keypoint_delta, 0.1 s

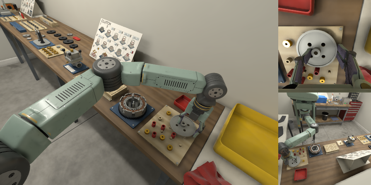R 269 512 364, -2 100 3, 74 3 -67, 73. Base. Camera 547, 5 66 75, 100 -8 0

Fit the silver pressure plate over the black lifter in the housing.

R500493500506500494494500506 B500500500
